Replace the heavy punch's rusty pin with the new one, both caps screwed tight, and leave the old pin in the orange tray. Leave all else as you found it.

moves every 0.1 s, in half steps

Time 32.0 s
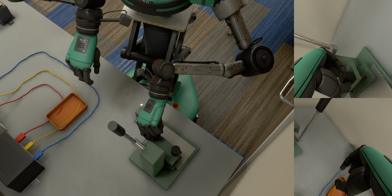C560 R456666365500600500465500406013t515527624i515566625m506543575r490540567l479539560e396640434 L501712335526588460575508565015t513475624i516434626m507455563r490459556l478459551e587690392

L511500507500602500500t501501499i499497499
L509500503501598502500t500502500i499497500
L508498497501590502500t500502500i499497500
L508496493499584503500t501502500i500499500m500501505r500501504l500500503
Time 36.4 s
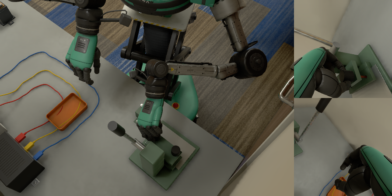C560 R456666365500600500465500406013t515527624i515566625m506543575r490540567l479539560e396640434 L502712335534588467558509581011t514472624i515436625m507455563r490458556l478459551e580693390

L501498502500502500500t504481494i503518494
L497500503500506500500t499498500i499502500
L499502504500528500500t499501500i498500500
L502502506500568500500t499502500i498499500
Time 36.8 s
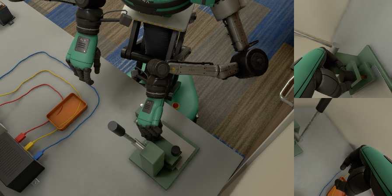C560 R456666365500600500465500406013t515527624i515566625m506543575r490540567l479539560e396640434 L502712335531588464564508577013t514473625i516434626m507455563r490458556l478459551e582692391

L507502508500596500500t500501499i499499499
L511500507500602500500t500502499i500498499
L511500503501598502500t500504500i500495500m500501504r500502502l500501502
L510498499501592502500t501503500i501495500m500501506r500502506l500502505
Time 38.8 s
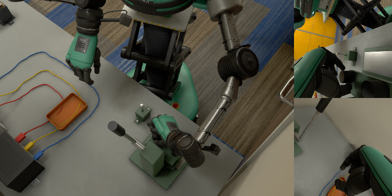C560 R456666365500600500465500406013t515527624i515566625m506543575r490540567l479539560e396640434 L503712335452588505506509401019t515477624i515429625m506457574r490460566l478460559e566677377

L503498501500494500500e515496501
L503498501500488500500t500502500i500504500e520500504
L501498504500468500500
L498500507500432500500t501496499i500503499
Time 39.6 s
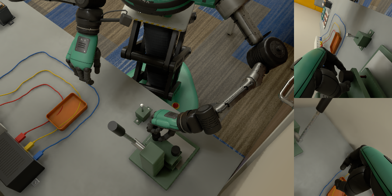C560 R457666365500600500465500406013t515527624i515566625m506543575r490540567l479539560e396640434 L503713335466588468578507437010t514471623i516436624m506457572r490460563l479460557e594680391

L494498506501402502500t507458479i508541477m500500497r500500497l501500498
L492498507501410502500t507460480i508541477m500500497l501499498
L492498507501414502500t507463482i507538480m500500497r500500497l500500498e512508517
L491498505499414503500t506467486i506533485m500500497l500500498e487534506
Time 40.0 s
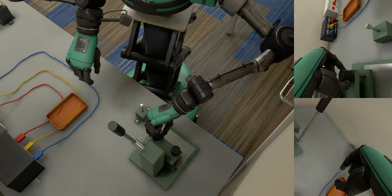C560 R457666365500600500465500406013t515527624i515566625m506543575r490540567l479539560e396640434 L502712335492588454600507496010t513471623i516435625m506456568r490460560l479460555e602677397

L490498501498406501500t506471488i505530487m500500497r500499497l500500498
L489498499498398501500t506473490i505527489m500500497l500499498
L490498495498390501500t505476492i504525491r500499498l500499498
L492496494498396501500t505478493i504523492m500499498r500499498
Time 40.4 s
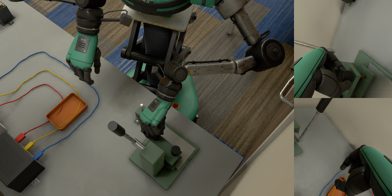C560 R457666365500600500465500406013t515527624i515566625m506543575r490540567l479539560e396640434 L502712335518588457585508552010t514471624i515435625m506456565r490459558l478459552e589689393

L495496497498432501500t505479493i504522492l500499499
Lt504479494i504521493r499499499
L501498502499494498500t504479493i503521492m500499499r499498499
hold
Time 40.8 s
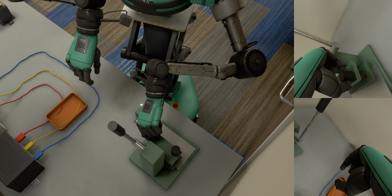C560 R457666365500600500465500406013t515527624i515566625m506543575r490540567l479539560e396640434 L502712335534588466558509581011t515471624i516435625m506455563r490458556l478458551e579694391

Lt504479493i503523491
Lt503484496i503517495
L501498502498504501500t501495499i501505499
L501498502498516501500t500501500i500499500r500501500
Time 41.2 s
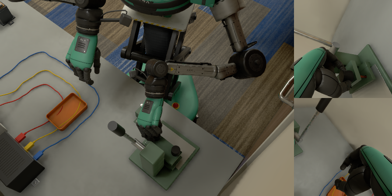C560 R456666365500600500465500406013t515527624i515566625m506543575r490540567l479539560e396640434 L502712335534588467558508581012t515472624i516435625m506455562r490457556l478458551e579694391

L504500505500554500500t500501500i500499500
L506502506502592499500t499502500i500498500
L510500505500604500500t500502500i501498500
L509498503501600502500t499503500i500497500
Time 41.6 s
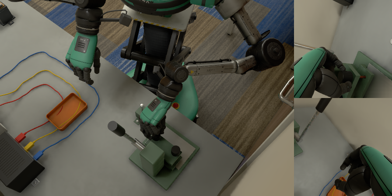C560 R456666365500600500465500406013t515527624i515566625m506543575r490540567l479539560e396640434 L502712336518588456587507549016t515474624i515432625m506455562r490458556l478458551e595686396

L509498501501594502500t500503500i500498500m500501502r500500501l500500501
L509496497501590504500m500501505r500502503l501502503
L509496495501586504500m500501506r500501506l500501503
L508496493501590502500m500500506l501502505
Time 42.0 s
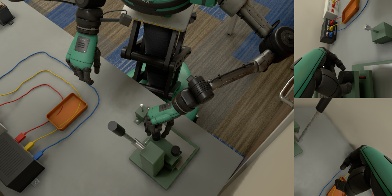C560 R456666365500600500465500406013t515527624i515566625m506543575r490540567l479539560e396640434 L503712336484588456598507479019t515477624i516430625m506456567r490460559l478460554e601678397

L508498493499598503500i499499500m500500506r500500503l500501503
L506498492501606502500m500500505r500500502l500500502
L504498492501612502500m500501503r500500502l500500502
L501498491501616502500m500500502r500500502
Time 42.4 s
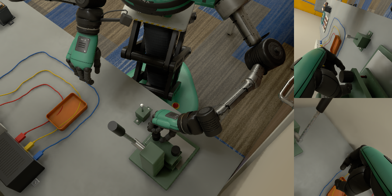C560 R457666365500600500465500406013t515527624i515566625m506543575r490540567l479539560e396640434 L503712335458588478560508420019t515477624i515429625m506456573r490459563l478460557e587682387

L501500491500616500500r500500502
L500498494499584498500r500500502l501500501
L500498500501540497500l501500501
hold
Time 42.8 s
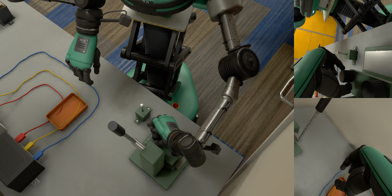C560 R456666364500600500465500406013t515527624i515566625m506543575r490540567l479539560e396640434 L503712335452587505506509401020t515477624i515429625m506456574r490459565l479461559e566678377

L503498501499502498500l500500501
hold
Lt500499500i500501500e504492499
L500500500500498500500t500496500i500505500
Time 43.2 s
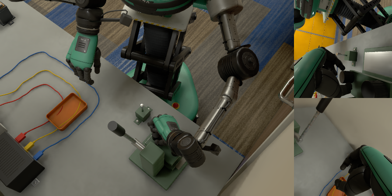C560 R457666365500600500465500406013t515527624i515566625m506543575r490540567l479539560e396640434 L503712335452588505505509401020t515477624i515429625m506456574r490459566l478461559e566677377

L500498500500496500500
L501500502500492500500t500496500i500506500e515494501
L501498502500488500500t500499500i500502500e524492503
L501498504500458500500t501486497i502514496m500500499r500500499l501500499
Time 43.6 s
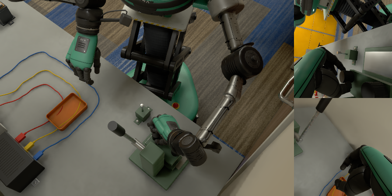C560 R457666365500600500465500406013t515527624i515566625m506543575r490540567l479539560e396640434 L503712335452588502511509401014t515474624i515434626m507456574r490459566l478461560e569676377

L498500507502420499500t503470489i505529487m500500497r500500497l501500497
L499498511502394499500t506459480i508539478
L499498511500386500500t506461481i506537479m500500497r500500497
L499498509500392500500t509458479i505539478m500500497r500500497l501500498
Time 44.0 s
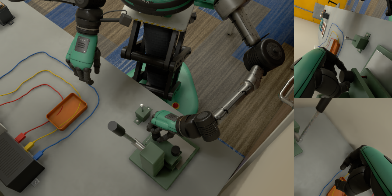C560 R457666365500600500465500406013t515527624i515566625m506543575r490540567l479539560e396640434 L503712335462589473569508428010t512472624i517437624m507456571r490460563l479461557e591679388

L496498508501400502500t509459480i506538479m500500497l501500498
L494498506501408502500t509463483i506535483m500500497r500500497l500500498
L494498506499414503500t508468487i505531487m500500497l500500498
L493500504498418501500t508474490i504526490m500500497r500499497l500500498e507516515
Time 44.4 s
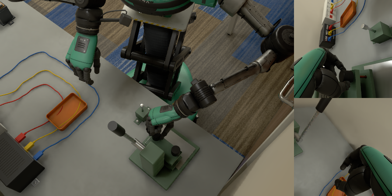C560 R456666365500600500465500406013t515527624i515566625m506543575r490540567l479539560e396640434 L502712335486588455599508485010t513471624i516436625m507456567r490460560l479460554e602675396

L493500504500416500500t507480493i503520493m500500497l500499498e483544506
L492500501500406500500t506486496i502515495m500500497r500499498l500499498
L491498499498396501500t506491498i501511497m500499498r500499498
L491498497498388501500t505490498i502512497l500499499
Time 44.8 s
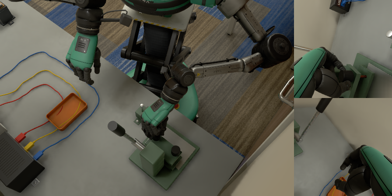C560 R457666365500600500465500406013t515527624i515566625m506543575r490540567l479539560e396640434 L502712335516588455589508546011t514471624i515434625m507456563r490459557l478459552e595685395

L492498496498398501500t505485496i503517495r500499499
L495498497498438501500t505479493i504523492r499499499
L498498501498476501500t505474491i505526490
Li504526489
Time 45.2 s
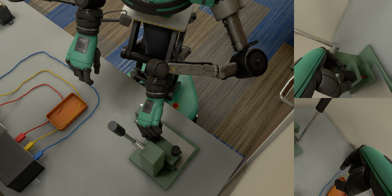C560 R456666365500600500465500406013t515527624i515566625m506543575r490540567l479539560e396640434 L502712335533588466559509580012t515472624i516436625m507455563r490458556l478459551e580693390

Lt505472490i503528488r500499500
L500500500t506469487i502532485
Li506531486
hold
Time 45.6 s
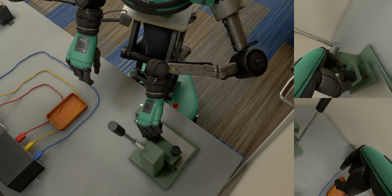C560 R456666365500600500465500406013t515527624i515566625m506543575r490540567l479539560e396640434 L502711335533588466558509581011t516471624i515436625m507455563r490457556l478459551e580693390

L500498500t505469488
Lt503477492i504524491
L498498501500504500500t501492498i501509498
L499500503500514500500t500501500i499500500
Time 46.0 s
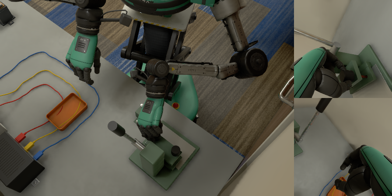C560 R457666365500600500465500406013t515527624i515566625m506543575r490540567l479539560e396640434 L502711335533588466560509580012t516472624i516435626m507455563r490457556l478459551e580693390

L501500504500550500500t500501500i499499500
L506500506500588500500t500501500i500498500
L511500507500604500500t500501500i500498500
L510500505501602502500t499503500i500496500
